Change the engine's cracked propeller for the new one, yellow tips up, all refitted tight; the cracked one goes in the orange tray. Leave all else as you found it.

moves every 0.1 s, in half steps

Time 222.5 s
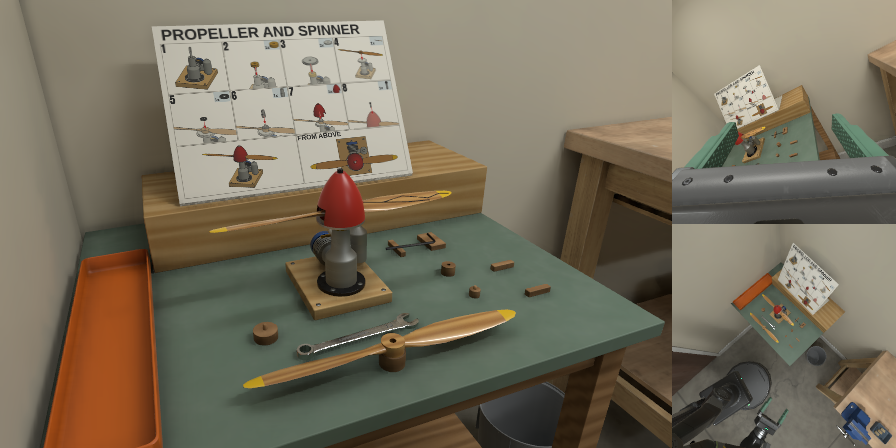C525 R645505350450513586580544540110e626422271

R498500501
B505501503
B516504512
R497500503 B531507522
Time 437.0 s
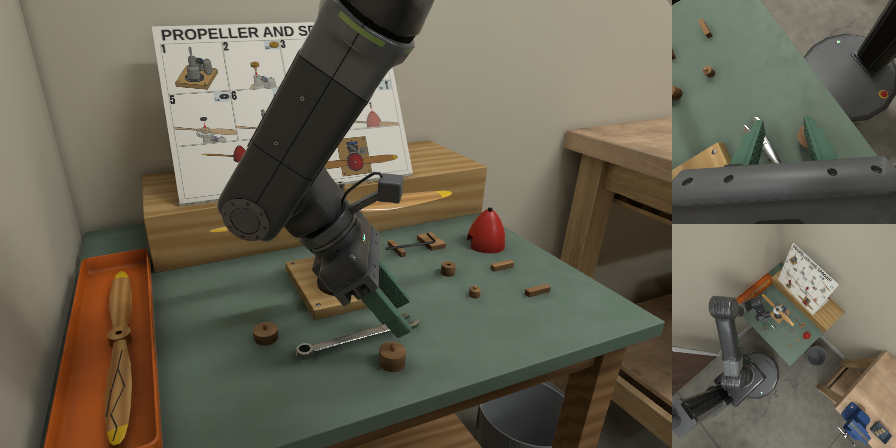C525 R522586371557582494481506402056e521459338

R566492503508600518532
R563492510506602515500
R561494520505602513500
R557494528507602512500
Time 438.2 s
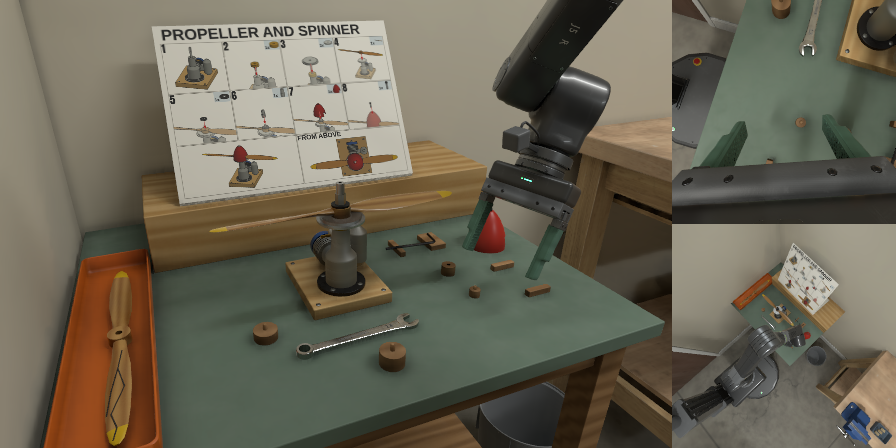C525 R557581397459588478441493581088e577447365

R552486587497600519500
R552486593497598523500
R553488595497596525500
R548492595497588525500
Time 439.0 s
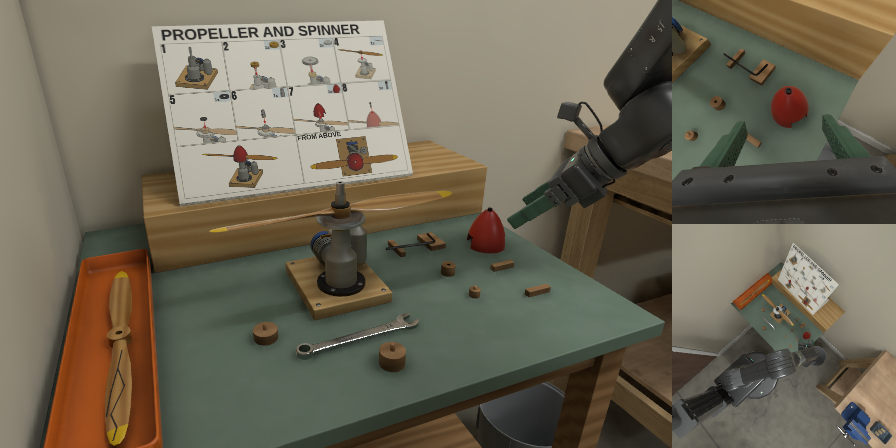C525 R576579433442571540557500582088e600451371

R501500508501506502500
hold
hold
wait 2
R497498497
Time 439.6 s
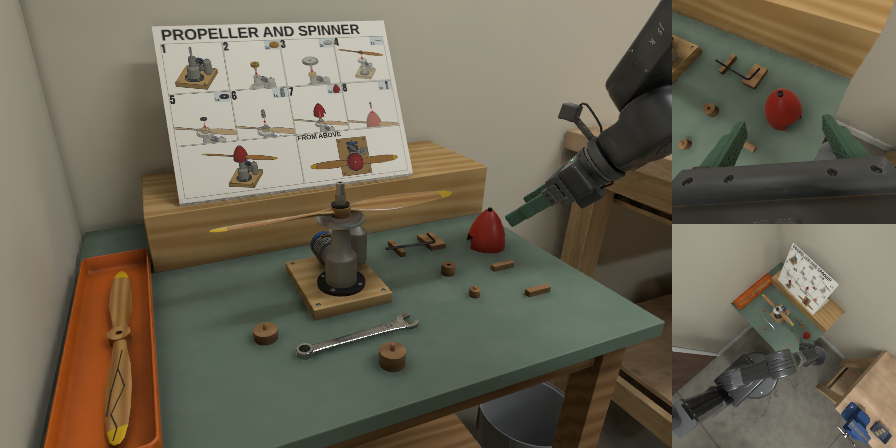C525 R576579435443571542559500581088e600451372

R496498495
R496498495
hold
hold
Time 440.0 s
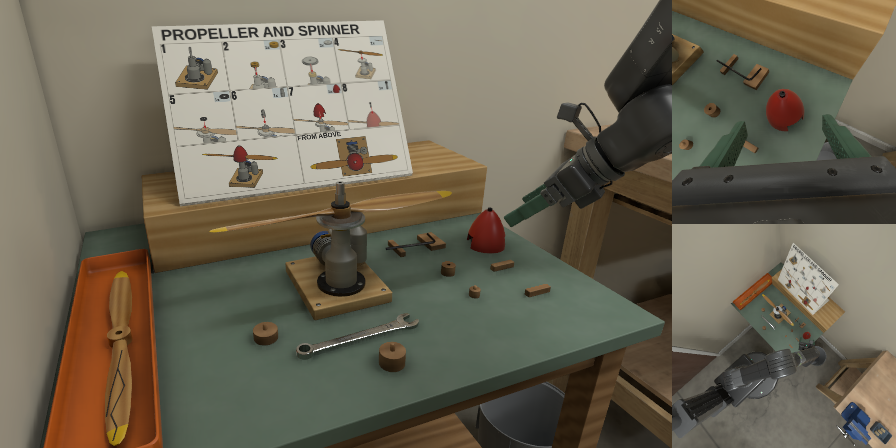C525 R575579434443571542559500581088e600451371

R489512505
R479528513
R469544519
R464550522
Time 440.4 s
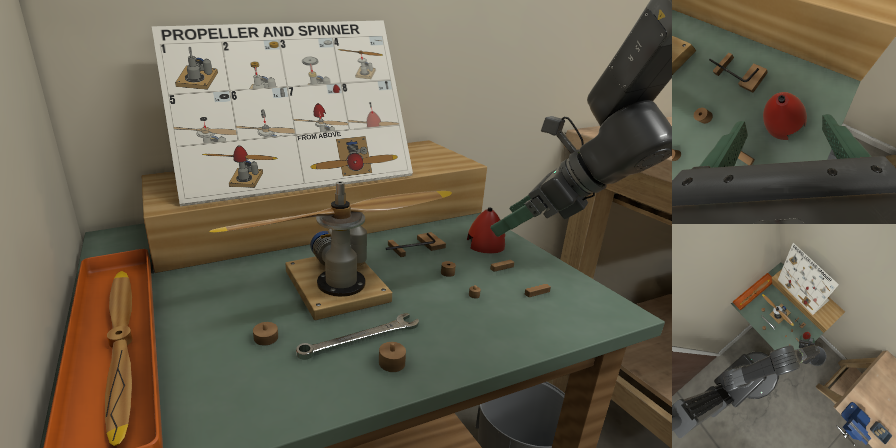C525 R571586438443571541559500581088e598456376

R465546521
R471536519
R478526514
R484520509
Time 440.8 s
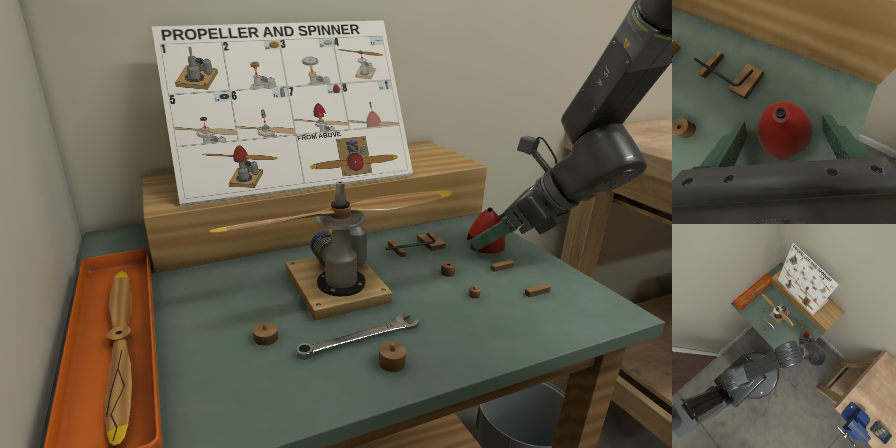C525 R565593442443571541559500581088e595463383

R491510504
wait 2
R499498498500500500460
R499498498500500500460
R499500498501500502460
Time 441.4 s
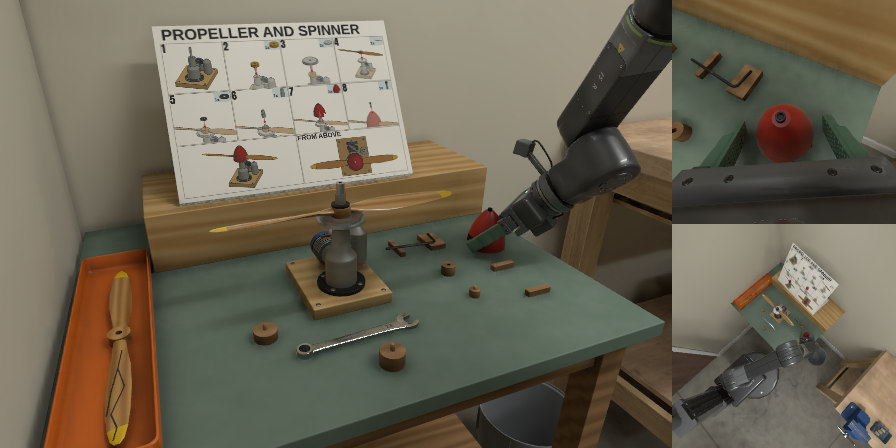C525 R564595442443571541559500581088e594465384

hold
R501498497500500500460
R499498498500500500460
R499494498502500499490
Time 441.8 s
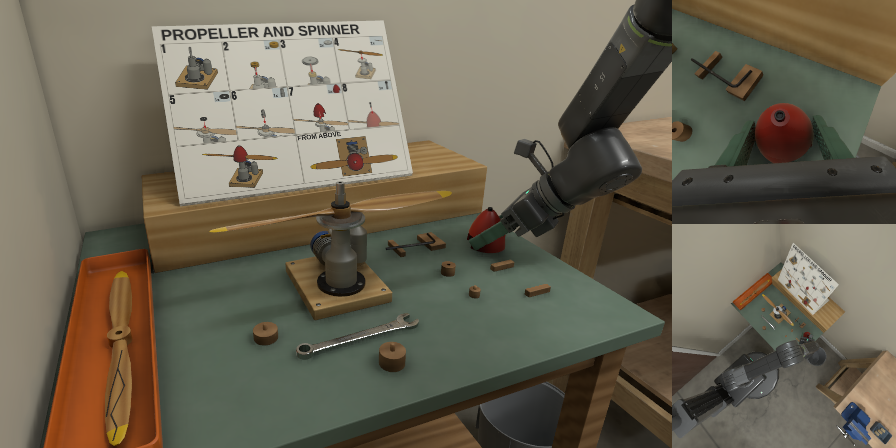C525 R564595442442570542559501581066e594465384

R499478498502500499490
R499458498500500500490
R499450498
R499456498
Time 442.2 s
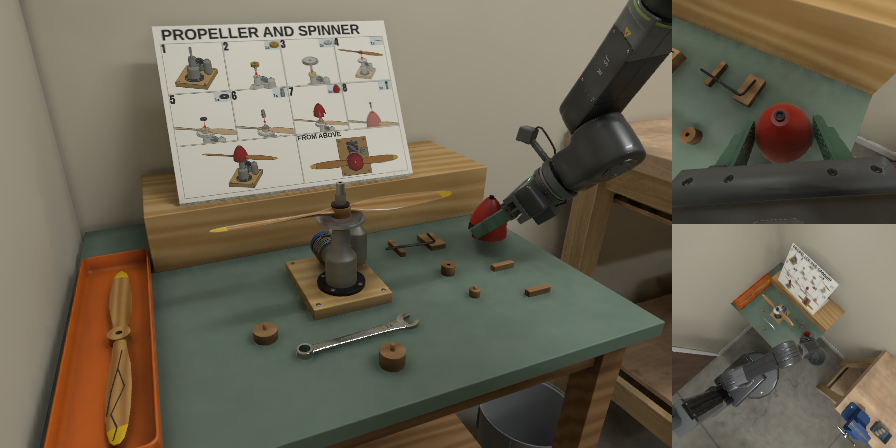C525 R564589442443570542559500581066e594460380

R499474498
hold
hold
hold
hold
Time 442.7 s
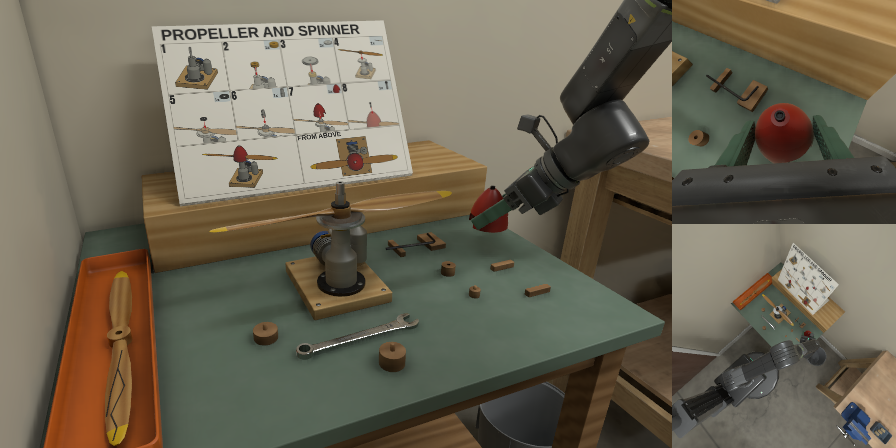C525 R564585442443570542559500581066e593458378

R496476495
R492452490
R486426487
R480408484
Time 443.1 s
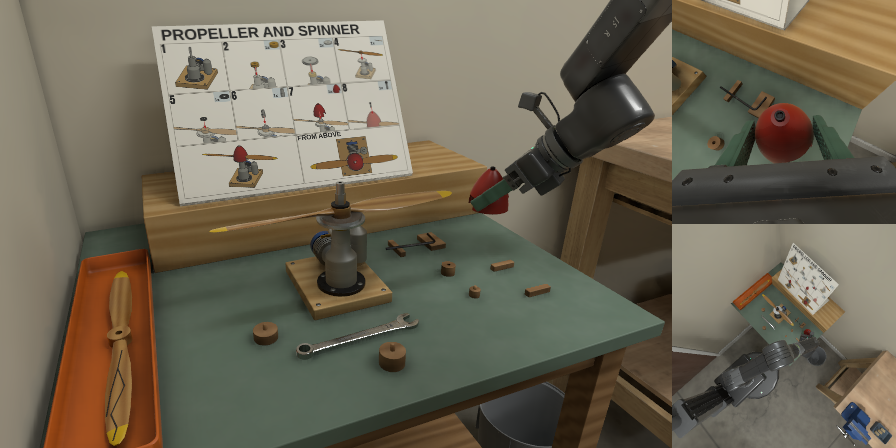C525 R562573441443570542559500581066e592451372

R475394482
R469390478
R453396470500496500500
R437410459500492500500
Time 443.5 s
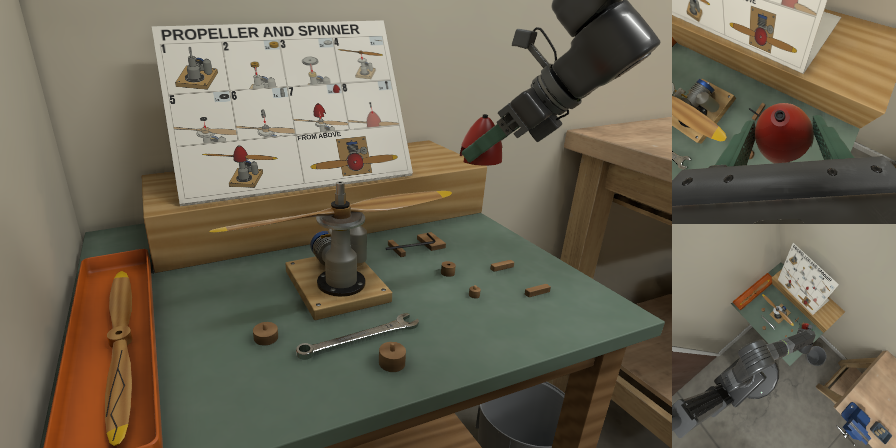C525 R554551435442570541558500582066e587438354

R417440448500486500500
R404466441500478500500
R396486438500476500500
R395494436500476500500
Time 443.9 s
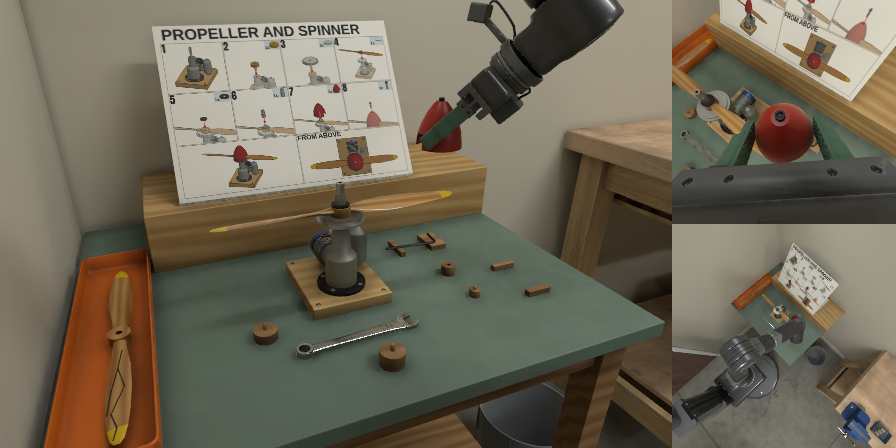C525 R533545423437571532545500589066e580432343

R397500435500476500500
R397500435501476502500
R397500435501476502500
R402500437498476501500
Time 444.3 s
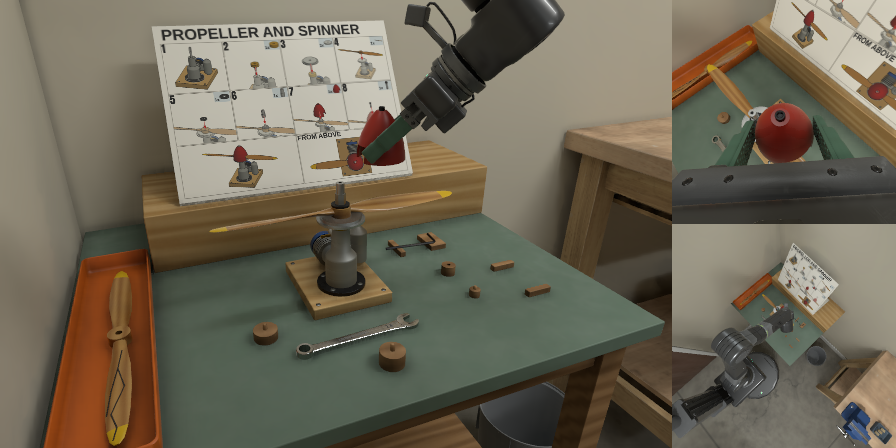C525 R510545410432571520528499596066e572432340

R417506448498480501500
R437516459500486500500
R467530477501492502500
R490540491
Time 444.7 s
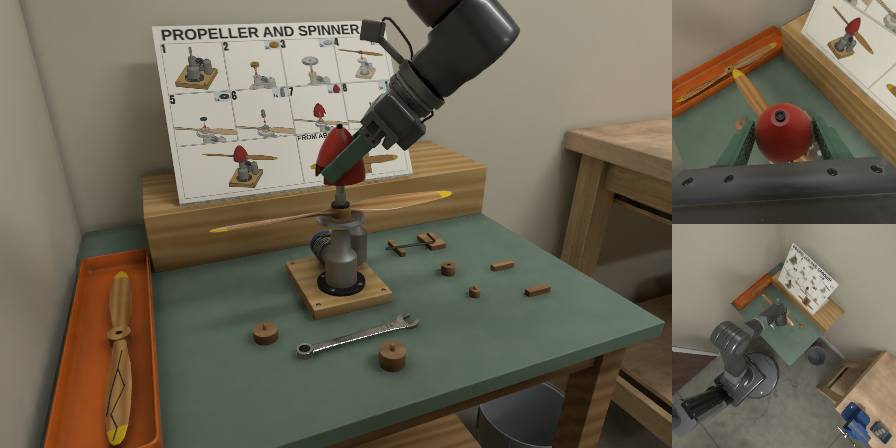C525 R499550403431571514519500598066e565434340

R502544499
R502538499
R502522499
R504506498
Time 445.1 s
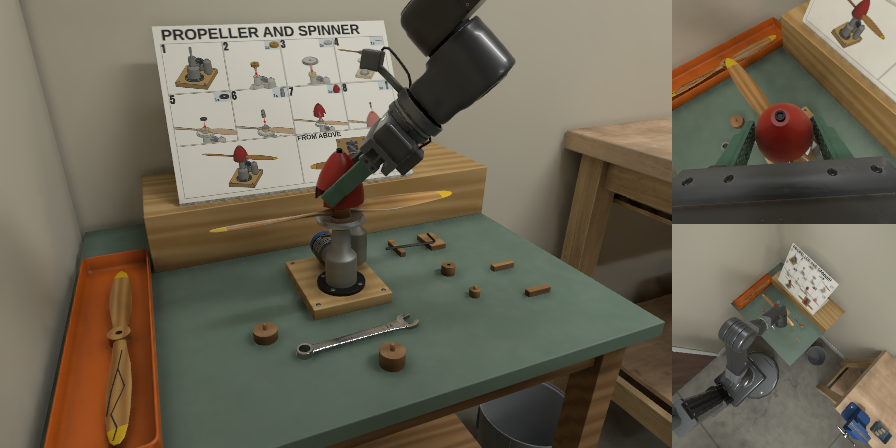C525 R499557403430570514519500598066e562438346

hold
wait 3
R502498499
R503498501
hold
